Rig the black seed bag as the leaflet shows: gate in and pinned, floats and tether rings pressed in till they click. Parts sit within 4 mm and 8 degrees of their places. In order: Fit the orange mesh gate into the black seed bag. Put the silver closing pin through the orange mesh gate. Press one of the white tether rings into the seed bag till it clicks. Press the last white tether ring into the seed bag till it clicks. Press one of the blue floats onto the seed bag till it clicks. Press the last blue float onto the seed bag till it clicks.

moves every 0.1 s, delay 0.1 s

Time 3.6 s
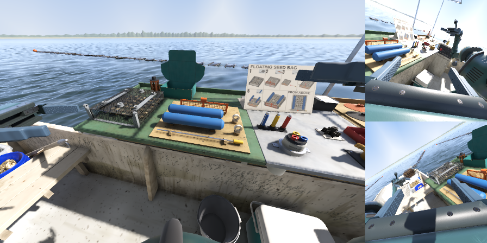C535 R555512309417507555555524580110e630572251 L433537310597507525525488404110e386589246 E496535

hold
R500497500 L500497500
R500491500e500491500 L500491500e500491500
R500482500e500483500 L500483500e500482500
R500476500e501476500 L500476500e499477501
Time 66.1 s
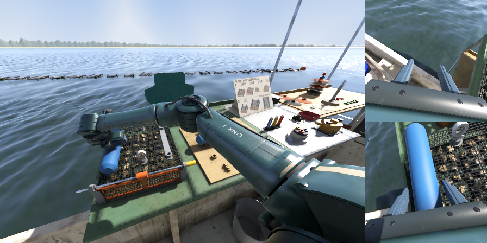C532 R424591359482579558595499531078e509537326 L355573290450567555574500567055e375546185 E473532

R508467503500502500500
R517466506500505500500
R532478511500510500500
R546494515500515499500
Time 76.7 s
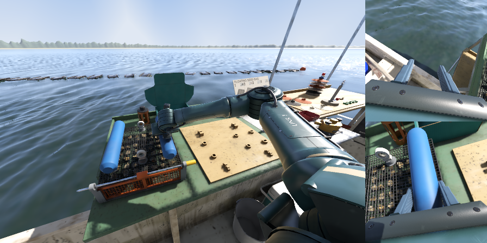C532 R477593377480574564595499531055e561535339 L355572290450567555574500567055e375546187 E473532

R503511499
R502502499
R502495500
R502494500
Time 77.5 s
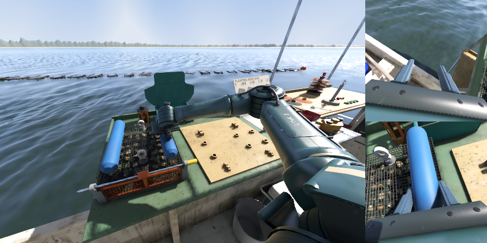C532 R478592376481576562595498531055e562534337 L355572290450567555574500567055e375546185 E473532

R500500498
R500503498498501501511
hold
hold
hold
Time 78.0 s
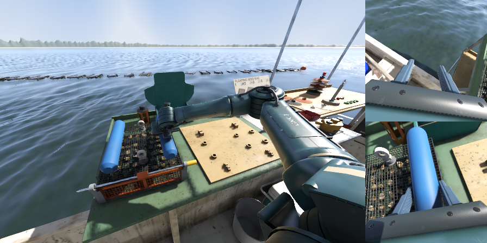C532 R478592376481576562595500531064e562535338 L355572290450567555574500567055e375546186 E473532

R501501500499500500512
R500492500
R500481499
R501469498e503482497
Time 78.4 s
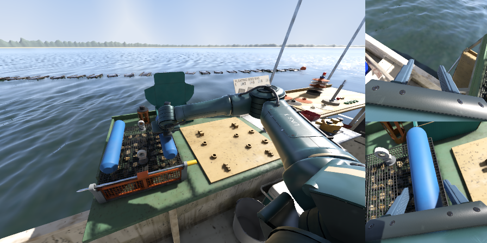C532 R478591376481577561595500530078e562534337 L355573290450567555574500567055e375546186 E473532

R502461496
R504460487500500499500
R506463479
R507466476
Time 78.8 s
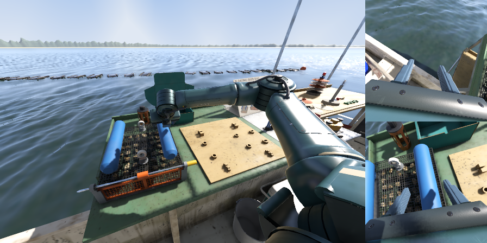C532 R479576373481577561595499530078e564527336 L355573290450567555574500567055e375546186 E473532

R507472477
R506480483
R504487489
R502493494
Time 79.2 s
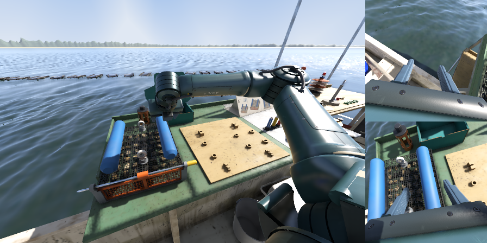C532 R482562363481577561595499530078e568521334 L355573290450567555574500567055e375546186 E473532

R501496497
hold
hold
hold
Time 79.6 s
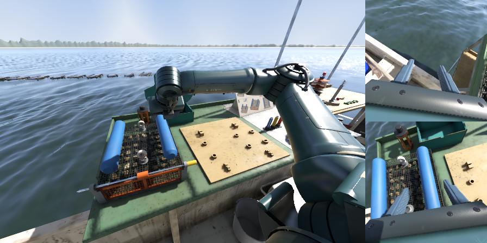C532 R482561362481577561595499530078e568520333 L355573290450567555574500567055e375546186 E473532

hold
hold
hold
hold
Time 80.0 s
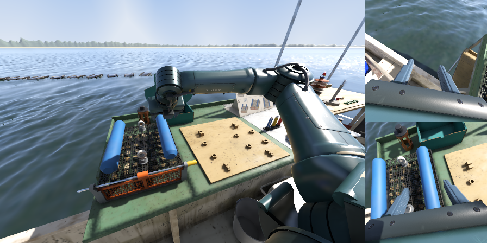C532 R482561362481577561595499530078e568520333 L355573290450567555574500567055e375546186 E473532

hold
hold
hold
hold
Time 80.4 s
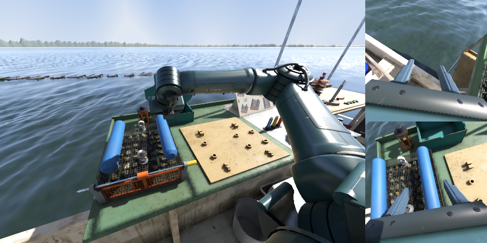C532 R482561362481577561595499530078e568520333 L355573290450567555574500567055e375546186 E473532

done
